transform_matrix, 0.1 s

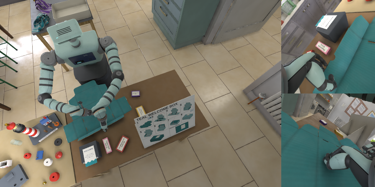R 545 -10 771, -11 14 -98, 32 94 10, 0, tips 29 56 84, 17 36 53, 4 34 54. L 680 46 841, -31 2 -95, -95 6 31, 16, tips 13 -20 90, 14 -61 88, 5 -37 62. Base. Camera 1029 251 1878, -44 10 -89, 29 96 -4
right matrix: -0.941 0.319 -0.109 0.545 0.303 0.942 0.142 -0.010 0.148 0.101 -0.984 0.771; gripper: 0.000; thumb: 0.029 0.056 0.084; index: 0.017 0.036 0.053; middle: 0.004 0.034 0.054
left matrix: -0.065 -0.950 -0.306 0.680 -0.998 0.061 0.020 0.046 0.000 0.307 -0.952 0.841; gripper: 0.016; thumb: 0.013 -0.020 0.090; index: 0.014 -0.061 0.088; middle: 0.005 -0.037 0.062
base: 0.000 0.000 0.000

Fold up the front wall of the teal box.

right matrix: -0.941 0.321 -0.105 0.546 0.308 0.943 0.126 -0.010 0.140 0.086 -0.986 0.754; thumb: 0.022 0.047 0.093; middle: 0.004 0.034 0.053
left matrix: -0.072 -0.946 -0.317 0.679 -0.997 0.067 0.027 0.044 -0.004 0.318 -0.948 0.831; gripper: 0.019; thumb: 0.014 -0.020 0.090; index: 0.011 -0.067 0.095
